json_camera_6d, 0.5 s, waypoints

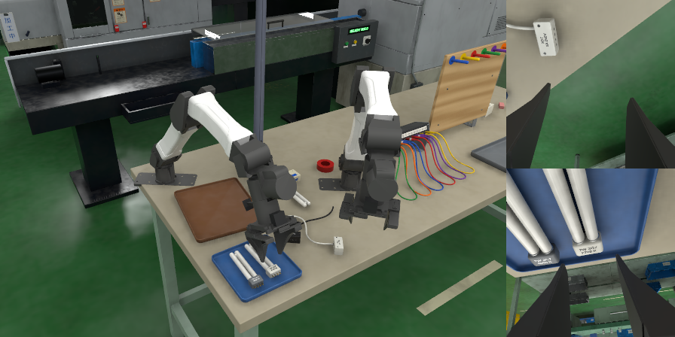R 41 206 1035, 26 96 12, 84 -28 46, 48. L 278 130 1038, -1 89 47, 95 16 -28, 75. Camera 779, 0 -85 -53
{"right": {"position": [0.041, 0.206, 1.035], "rotation": [-0.473, 0.014, 0.881, 0.843, -0.284, 0.457], "gripper": 0.048}, "left": {"position": [0.278, 0.130, 1.038], "rotation": [0.324, -0.437, 0.839, 0.946, 0.162, -0.281], "gripper": 0.075}}

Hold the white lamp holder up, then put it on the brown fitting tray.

{"right": {"position": [0.042, 0.243, 1.044], "rotation": [-0.459, 0.026, 0.888, 0.849, -0.281, 0.447], "gripper": 0.048}, "left": {"position": [0.279, 0.130, 1.038], "rotation": [0.323, -0.437, 0.840, 0.946, 0.161, -0.280], "gripper": 0.075}}
